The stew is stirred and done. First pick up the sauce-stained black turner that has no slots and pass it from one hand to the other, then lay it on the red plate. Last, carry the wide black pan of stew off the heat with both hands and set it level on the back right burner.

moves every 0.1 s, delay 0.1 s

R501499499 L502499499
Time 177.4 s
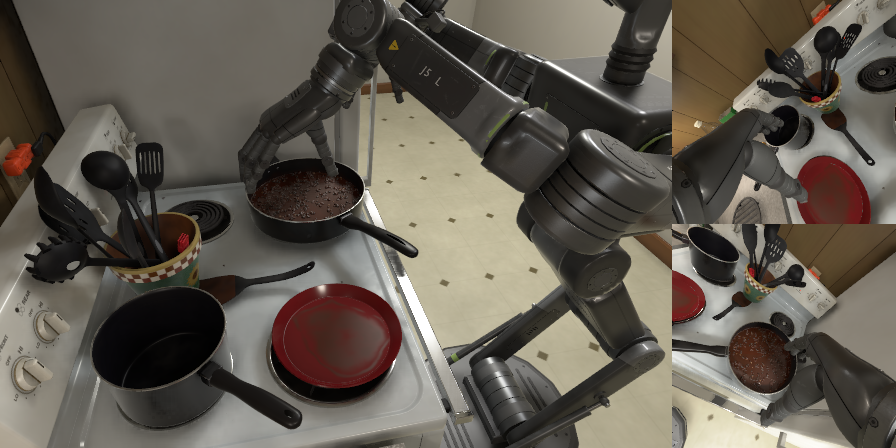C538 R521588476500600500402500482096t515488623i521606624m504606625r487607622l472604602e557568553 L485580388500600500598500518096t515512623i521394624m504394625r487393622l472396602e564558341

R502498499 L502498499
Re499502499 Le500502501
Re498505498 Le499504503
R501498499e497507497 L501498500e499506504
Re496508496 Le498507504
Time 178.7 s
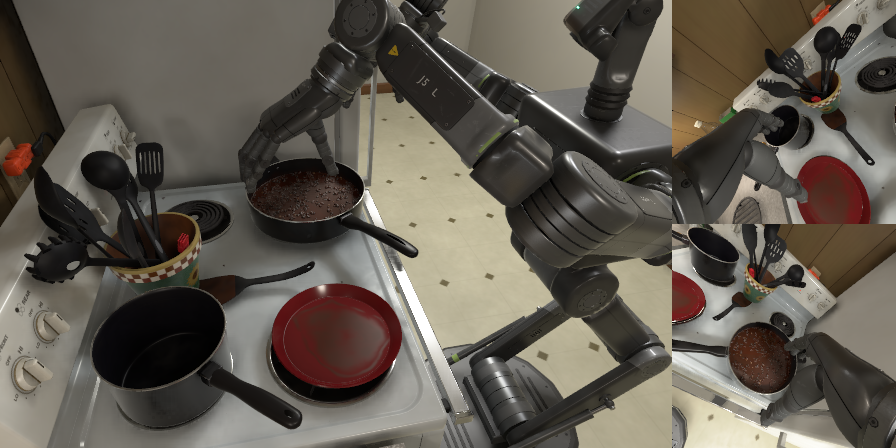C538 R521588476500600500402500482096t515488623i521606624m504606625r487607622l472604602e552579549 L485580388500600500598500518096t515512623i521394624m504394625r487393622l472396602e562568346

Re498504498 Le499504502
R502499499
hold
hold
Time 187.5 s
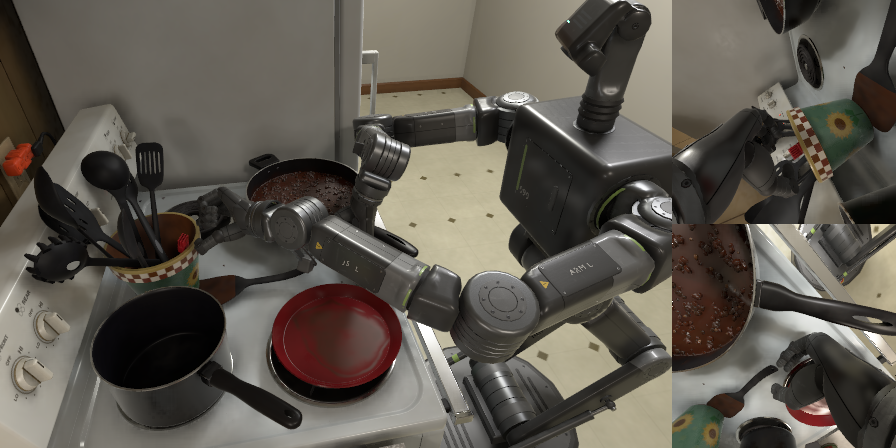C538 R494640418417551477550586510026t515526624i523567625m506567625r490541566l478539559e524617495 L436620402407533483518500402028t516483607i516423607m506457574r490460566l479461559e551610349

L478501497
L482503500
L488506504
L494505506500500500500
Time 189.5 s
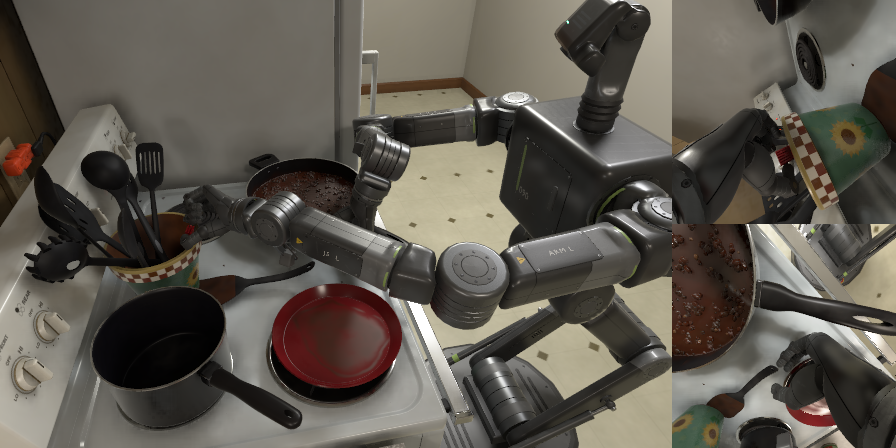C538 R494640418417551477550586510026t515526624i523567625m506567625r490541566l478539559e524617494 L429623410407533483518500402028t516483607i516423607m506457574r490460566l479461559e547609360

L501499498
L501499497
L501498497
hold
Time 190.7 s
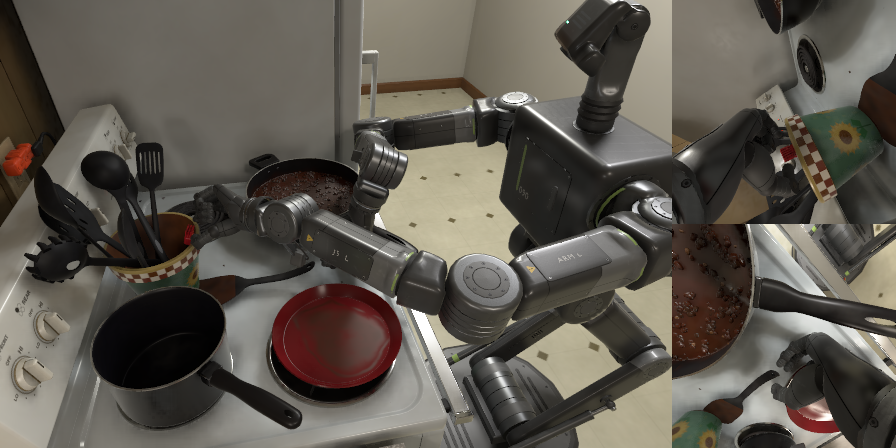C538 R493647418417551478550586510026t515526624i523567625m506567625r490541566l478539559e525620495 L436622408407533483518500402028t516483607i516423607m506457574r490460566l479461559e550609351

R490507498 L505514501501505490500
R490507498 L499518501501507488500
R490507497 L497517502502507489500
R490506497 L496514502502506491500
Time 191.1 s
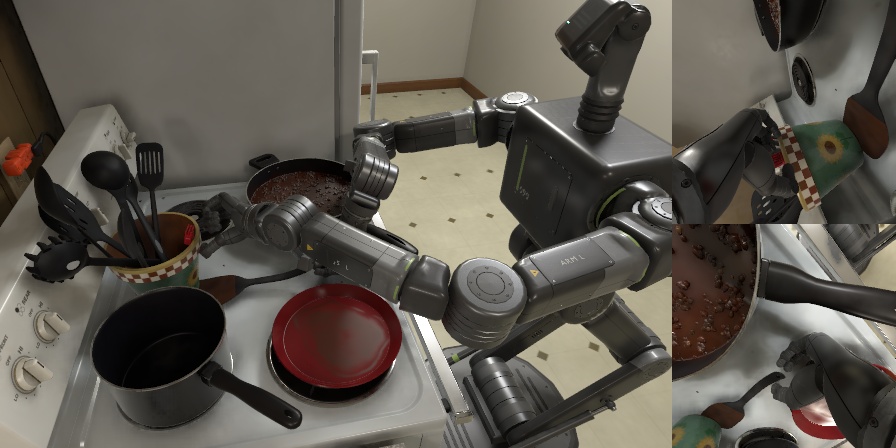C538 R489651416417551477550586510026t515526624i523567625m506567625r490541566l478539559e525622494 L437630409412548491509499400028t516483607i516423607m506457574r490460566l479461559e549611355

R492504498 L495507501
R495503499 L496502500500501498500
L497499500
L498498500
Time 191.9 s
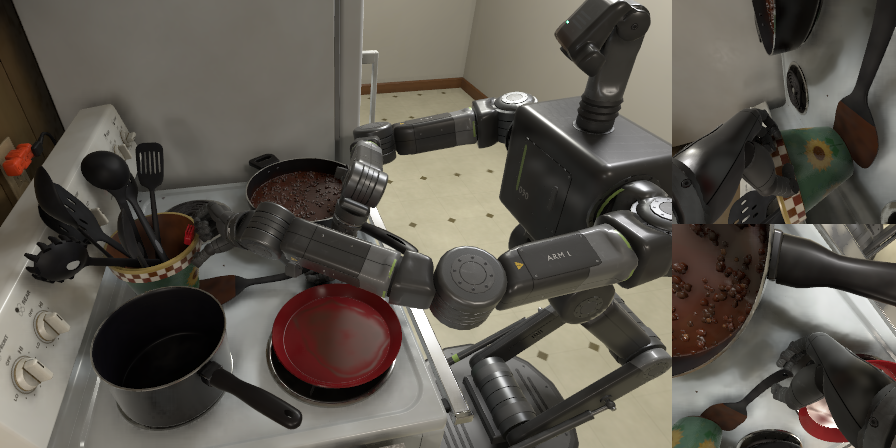C538 R485653415417551477550586510026t515526624i523567625m506567625r490541566l478539559e525622493 L434633409416553496505500400028t516483607i516423607m506457574r490460566l479461559e547612362

hold
Rt500504500i500496500m500496500
hold
Ri500496500m500496500
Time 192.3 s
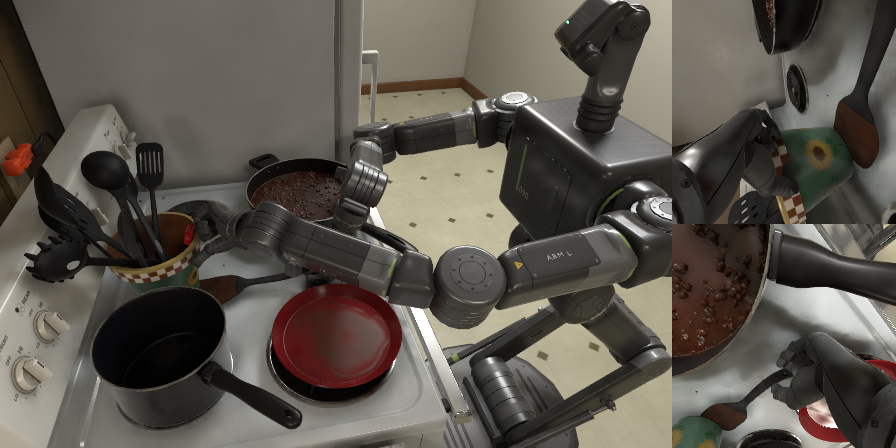C538 R485653415417551477550586510022t515528624i523565625m506565625r490541566l478539559e525622493 L434633409416553496505500400028t516483606i516423607m506457574r490460566l479461559e547612362

Rt500503500i500496500m500496500
Rt500503500i500496500m500496500
Rt500503500i500495500m500496500
Rt500503500i500495500m500496500
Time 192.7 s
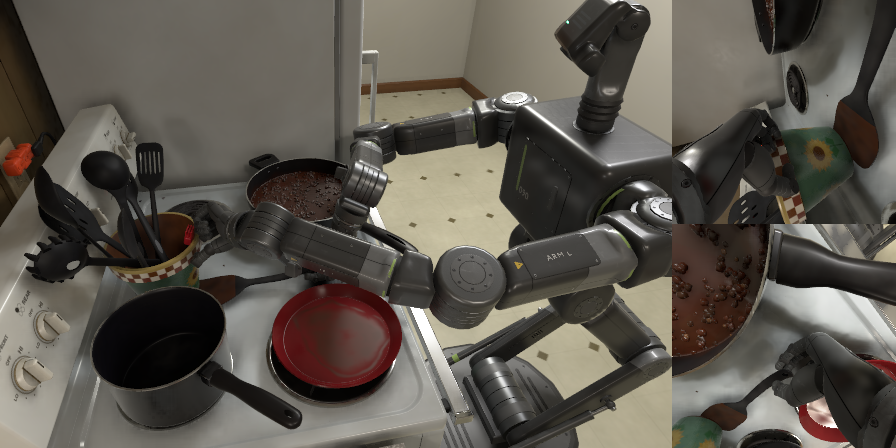C538 R485653415417551477550586510013t515532624i523560625m506560625r490541566l478539559e525622493 L434633409416553496505500400028t516483606i516423607m506457574r490460566l479461559e547612362

Rt500503500i500495500m500495500
Rt500503500i500495500m500495500
Rt499503500i500495500m500495500
Rt499503500i500496500m500495500
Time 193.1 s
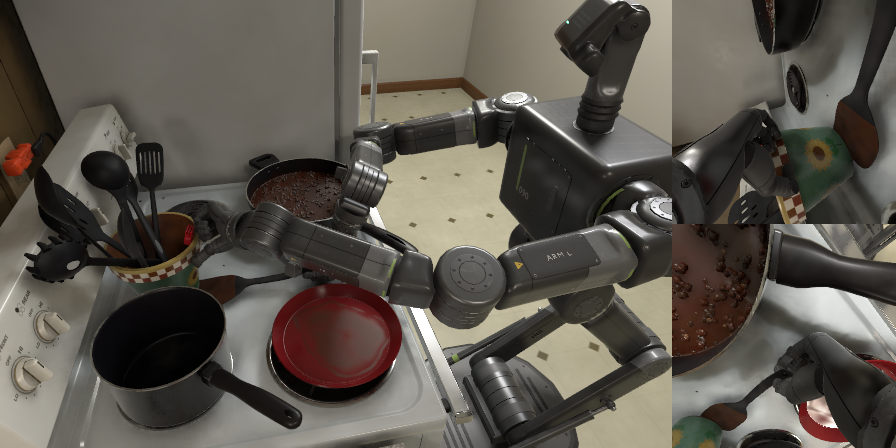C538 R485653415417551477550586510004t516536624i524554626m506554625r490541566l478539559e525622493 L434633409416553496505500400028t516483606i516423607m506457574r490460566l479461559e547612362

Rt499500500i500498499m500499500
R500499500t501507498i499496498m499498498r500500499
Rt502514495i498494497m499495497r500500497l501500497
Rt502517494i498492497m499494496
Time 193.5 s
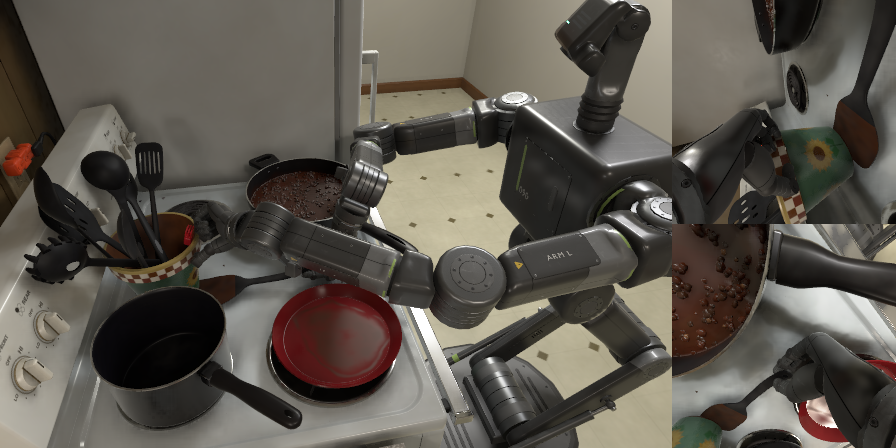C538 R485653415417551477550586510001t515537624i524552625m506552625r490541566l478539559e525622493 L434633409416553496505500400028t516483606i516423607m506457574r490460566l479461559e547612362

Rt502515494r500500497
Rt502515495i498491497m500493497r500500497l501501498
Rm500493497r500500497l501501498
R502499500r500500497l500500498
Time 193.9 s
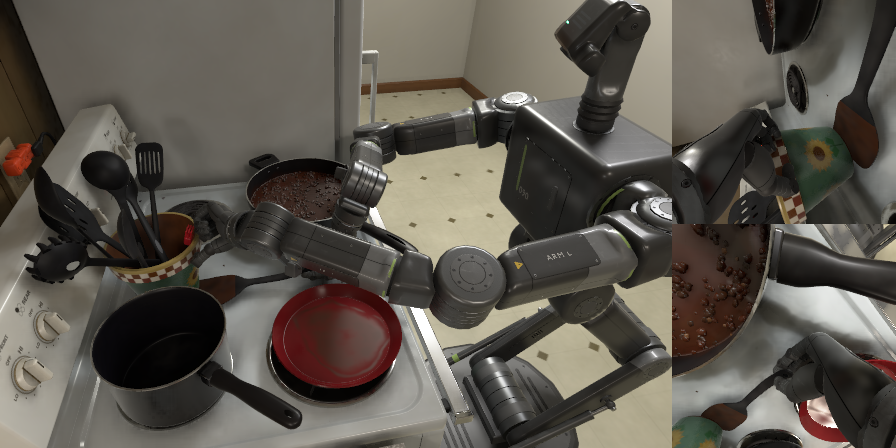C538 R485653415417551477550586510000t515538624i524552626m506552625r490541562l479540555e525622493 L434633409416553496505500400028t516483606i516423607m506457574r490460566l479461559e547612362

R504499501r500500497l500500498
R506499501
R508499501t502516494r500501497l500501498
R509499502
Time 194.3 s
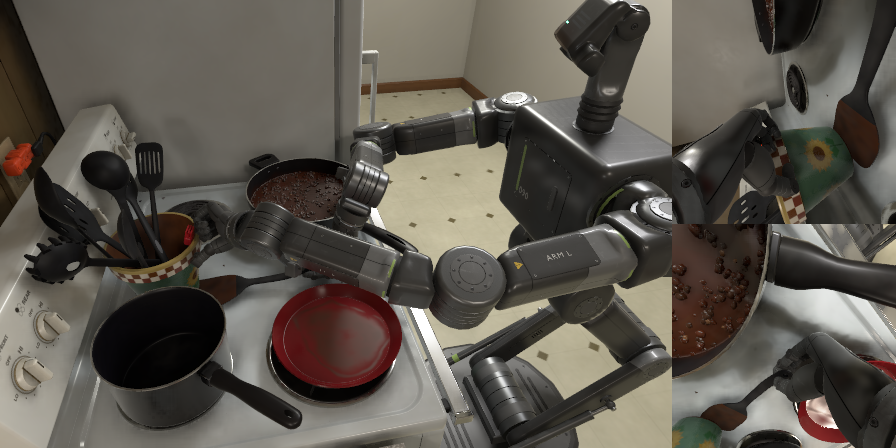C538 R486653416417551477550586510000t515537624i524552626m506552625r491540559l479540553e525622494 L434634409416553496505500400028t516482606i516423607m506457574r490460566l479461559e547612362

R509498502
R509498502r499501499l500501499
R509499502 L501498500
R509499502
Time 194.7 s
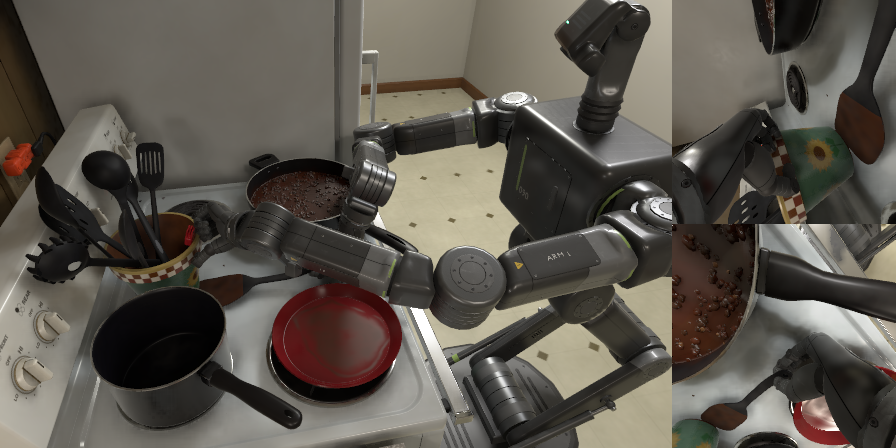C538 R490653416417551477550586510000t515538624i524552626m506552625r490542556l478541551e526623495 L434634409416553496505500400028t517483606i516423607m506457574r490460566l479461559e547612362

R508499501
R507499501
R506499501
R505499501
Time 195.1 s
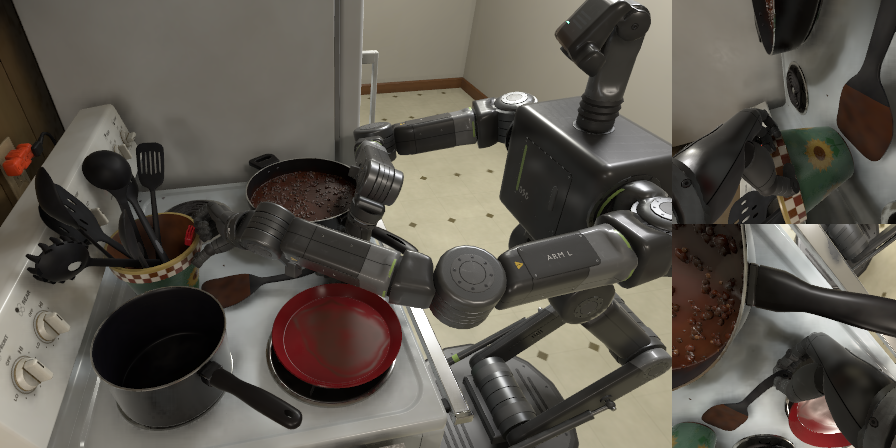C538 R493653417417551477550586510000t515538624i524552626m506552625r490542556l478541551e526623495 L434633409416553496505500400028t517483606i516423607m506457574r490460566l479461559e547612362

hold
R501499500
hold
Lt498501500i499501500
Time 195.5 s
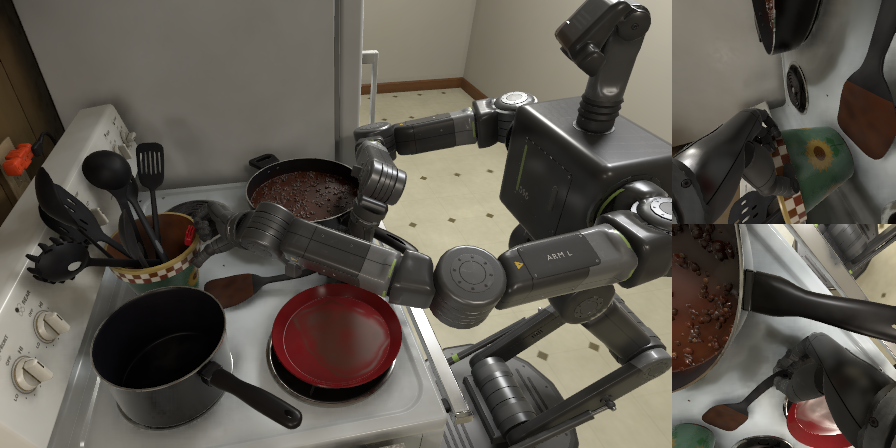C538 R493653417417551477550586510000t515538624i524552626m506552625r490542556l478541551e526623495 L434633409416553496505500400028t517483606i516423607m506457574r490460566l479461559e547612362

Rt503523490i496487494m499490495r500501500
Rt503526488i496486493m499489494 L501498499500501500500
Rt503527488i496485493m499488493 L502499498500502500500
L502499497500502500500
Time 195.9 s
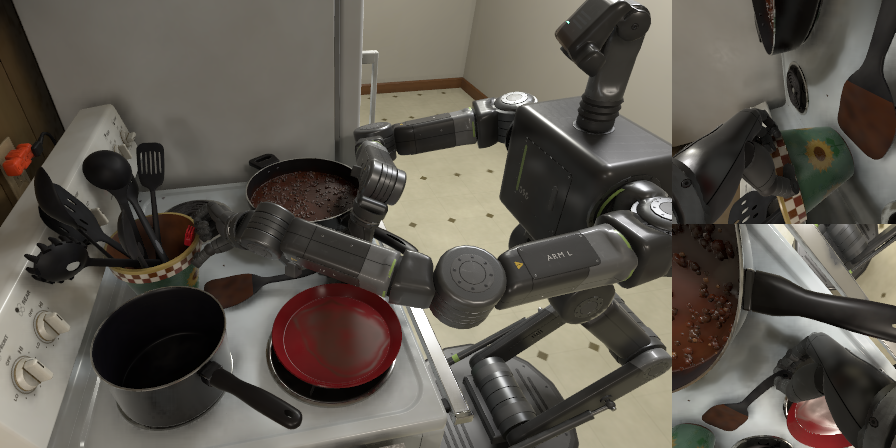C538 R493653417417551477550586510000t515538624i523552625m507552625r490543556l478541551e526623495 L434633409416553496504500400028t516483607i516424607m506457574r490460566l479461559e547612362

Rm497488494r500501499 L502499497500503500500
Rt504527488 L501499496500504500500t499499500
L502499497i500499500
L502499498500502500500
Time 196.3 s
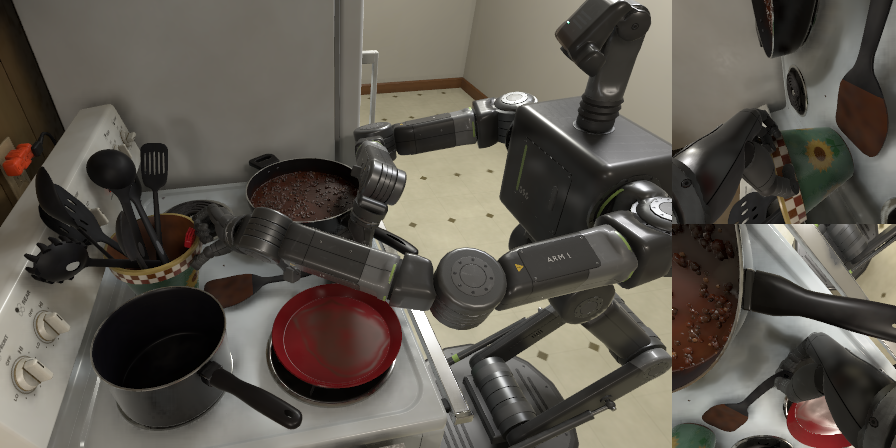C538 R493653417417551477550586510000t514538624i518552625m507551625r490543556l478541551e526623495 L435634407415553500500500400028t516483607i516424607m506457574r490460566l479461559e547613362

L502500498
hold
L502500500t498500500
L502500500
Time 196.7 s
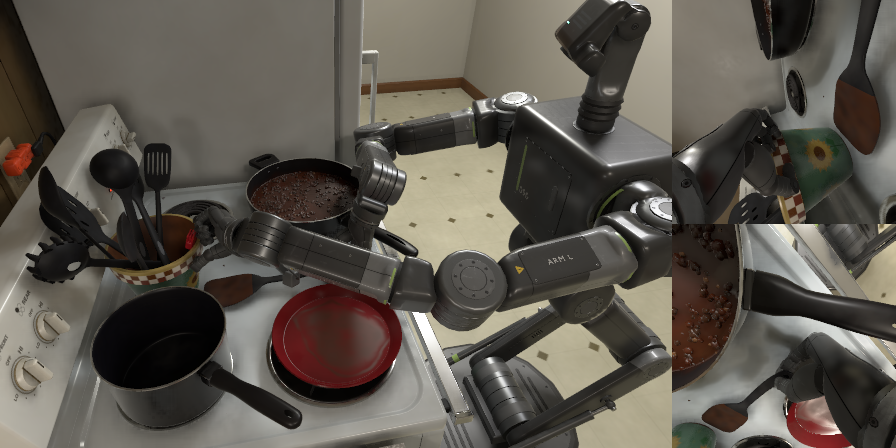C538 R493653417417551477550586510000t514538624i518552625m507551625r490543556l478541551e526623495 L435634407415553501499501400028t516482607i516423607m506457574r490460566l479461559e547613361

L502500500
L502500500i499501501
L503500500
L503500500
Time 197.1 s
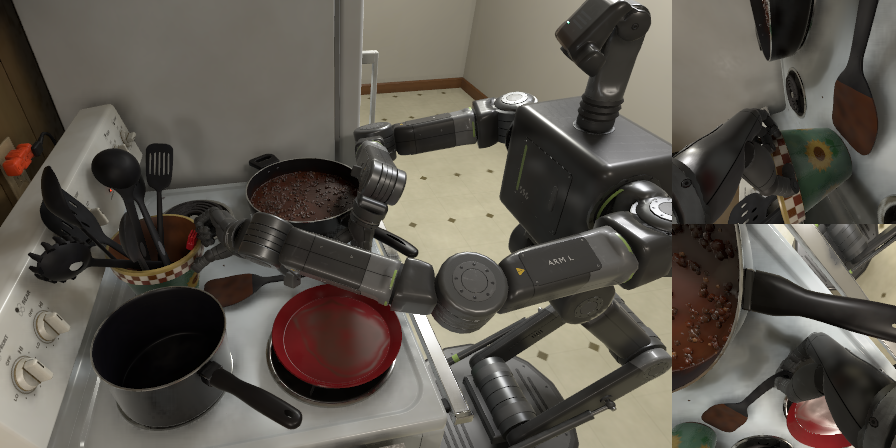C538 R493653417417551477550586510000t514538624i518552625m507551625r490543556l478541551e526623495 L436635407415553501499501400028t516482607i516423608m506457574r490460566l479461559e548614360

L503500500t500501500
R501498500499500501500 L504499500i500500499e501497497
R501492500 L507494499500500499500t501500500
R501484499500499502500 L510484497500499497500
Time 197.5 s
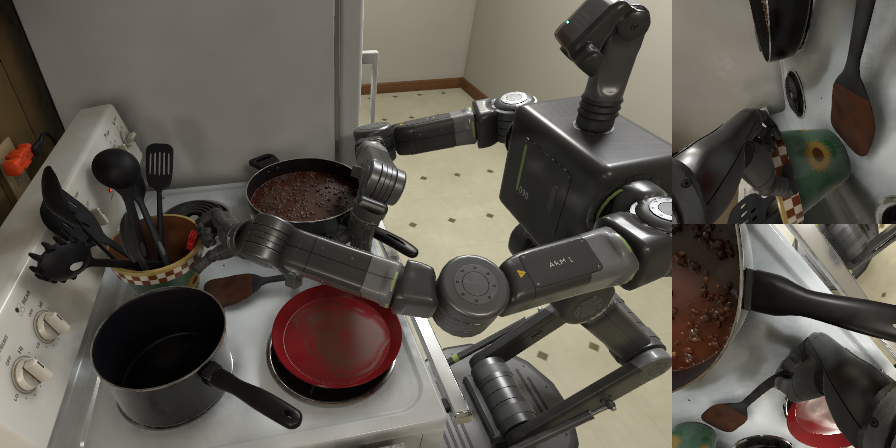C538 R493652417416550477549587509000t514538624i518552625m507551625r490543556l478541551e526623495 L436635407416554501499500400028t515483607i516424608m506457574r490460566l479461559e548613358

R501475498500498504500 L515473495501498494500
R500467497499497505500 L518460492501497491500
R504465497499496505500t503527487i501484493 L522456491502497488500
R509467497499495504500 L524459492502496487500
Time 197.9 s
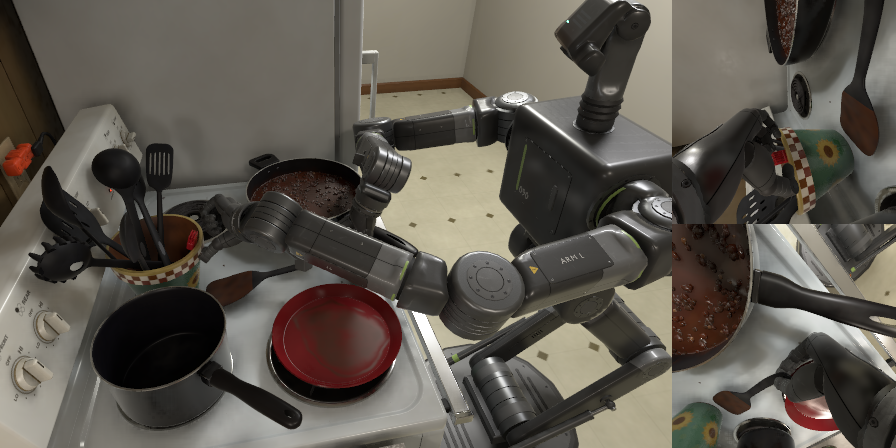C538 R493641416415545474544589510000t515537624i519552625m506550624r490543556l478541551e524617495 L443622404422562499502502400028t516483607i516424607m506457574r490460566l479461559e550603352

R517471496499494502500t502528487i500486494 L526471493503494485500e507473490
R527476494500492500500i498492496m498489493e498480499 L530485495505493482500
R533480493500490500500i498494497e498474501 L532497496506492479500
R534481493500490499500e499473500 L533503497506492478500
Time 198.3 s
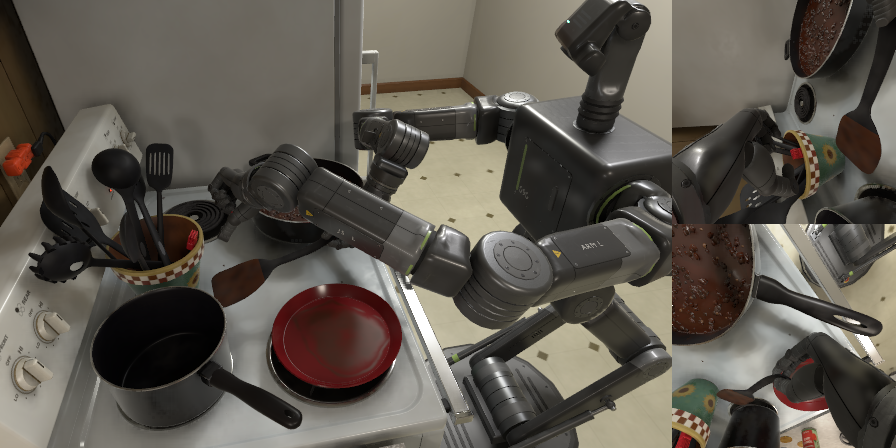C538 R502629413417543464541590514000t514537624i524550625m505550624r490543556l478541551e524608494 L455613401439579497512506401028t516483607i516424607m506457574r490460566l479461559e553593347

R529485495501492499500t504528487i497491496m501491495e500481497 L534507498506492478500
R520489496501494499500e500490496 L534507498506491478500
R512493498 L533507498506491478500
Ri496489496m497487493 L533508498506491477500
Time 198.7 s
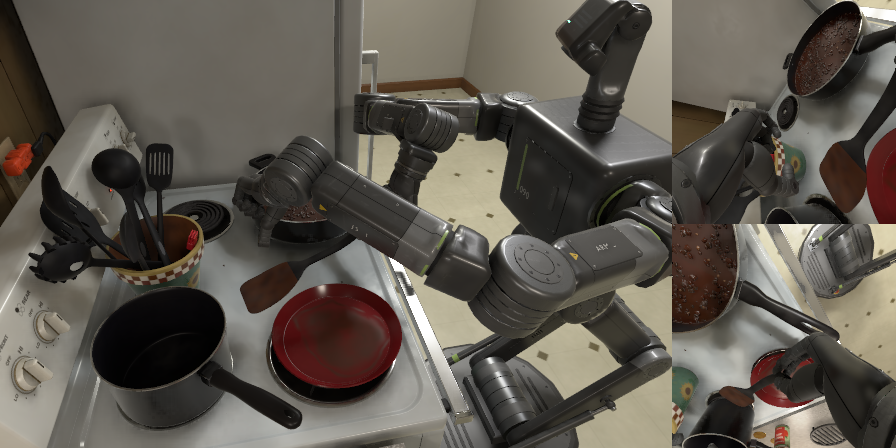C538 R513624410422545456540589520000t514538624i525552625m508552624r490543556l478541551e524602493 L471617400469595499528508404028t516483607i516424607m506457574r490460566l479461559e556592341

L533507498506492478500
Rt504527488m496486492 L532508498506492479500
L527507498505493482500
L519504499503495487500e505499494
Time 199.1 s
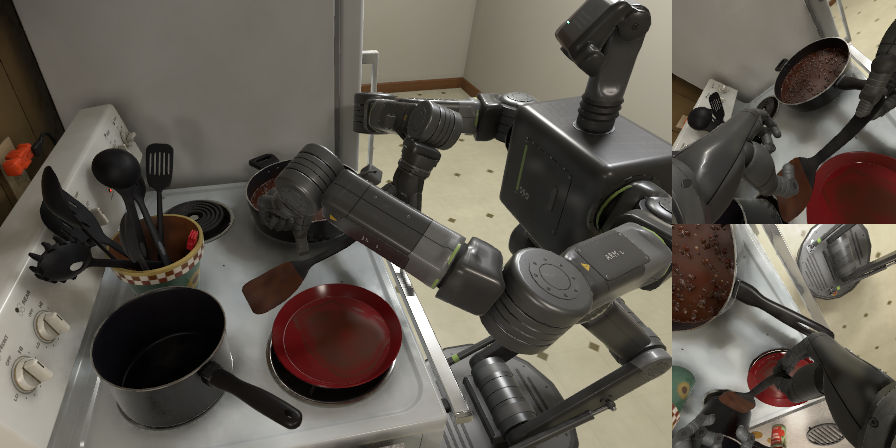C538 R513624410422545456541589520000t514538624i524552626m507551624r490543556l478541551e524602493 L486621399500600506542506409028t516483607i516424607m506457574r490460566l479461559e559594337

Ri497488495m498488494 L512502499502498492500e501499498
hold
Rt506527488m500490495
Rt505521492i498491497m502496499
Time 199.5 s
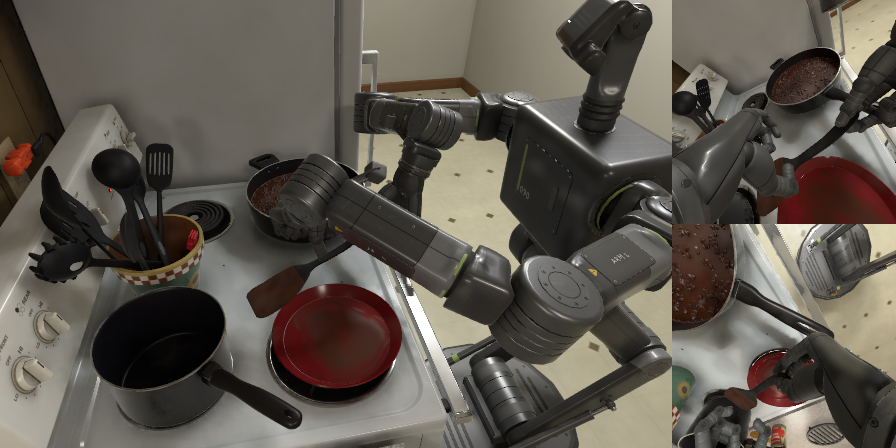C538 R513624410422545456541589520000t513538624i524552626m503550624r490543556l478541551e524602493 L490622398510599509545504411028t516483607i516424607m506457574r490460566l479461559e559594336

Rt505520492
Rm501494497 L502502501499500499500t501495500i500505500
Rm500492496 L503507501497500496500
L503514501495500492500i501505500
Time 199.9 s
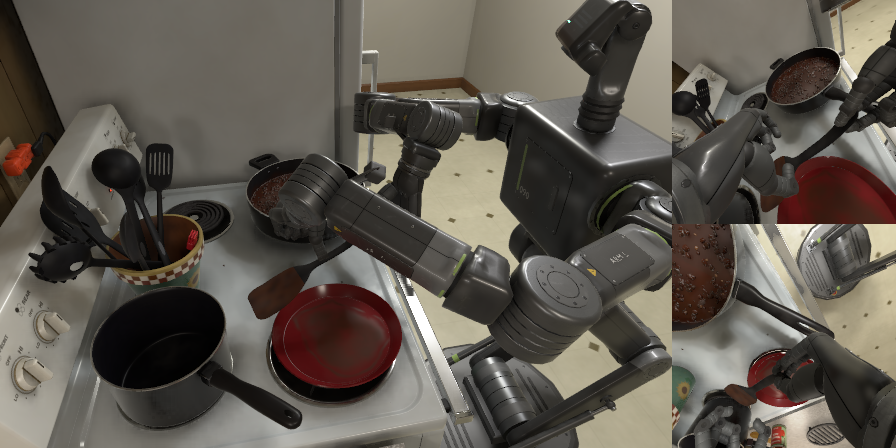C538 R513624410422545456541589520000t515538624i525552626m506551625r490543556l478541551e524602493 L490623398511599508545502411024t516480607i516426608m506457574r490460566l479461559e559594337

L504520500493501488500
L505522500493501489500t500499500
L505518501496500494500t500499500
L505513500498500497500t500500499i500503499m500500499
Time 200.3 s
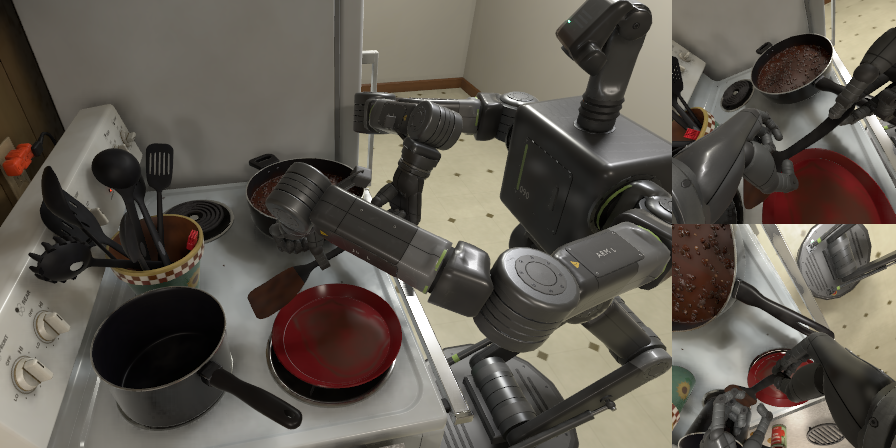C538 R513624410422545456541589520000t515538624i525552626m506551625r490543556l478541551e524602493 L492631398526597499543488411019t517477607i517430607m506457574r490460566l479461559e555596341

L504508499t501499500i499500500m501500500
L503504500i500499500m500500501
Rt504520492i496490495m500493496 Lt500499500m500500501
hold
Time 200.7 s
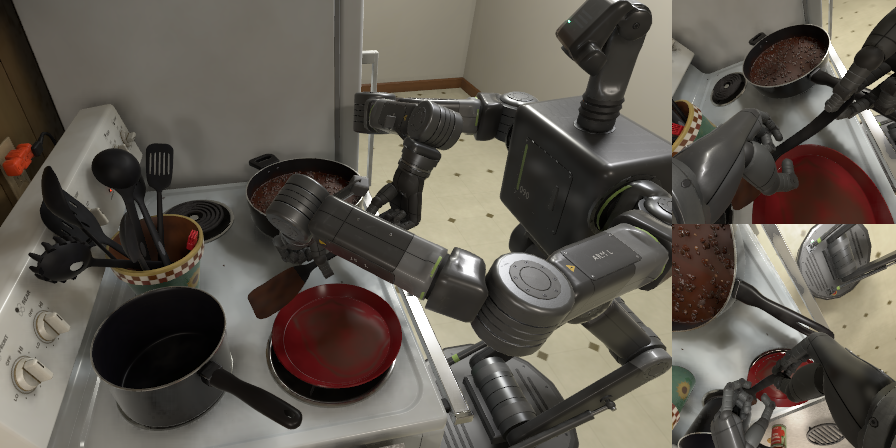C538 R513624410422545456541589520000t515538624i525552626m506551625r490543556l478541551e524602493 L493635398527596498543486411018t517476607i517430607m506457575r490460566l479461559e556597341

hold
hold
Lt500498500i500502500
Lt500495500i500505500
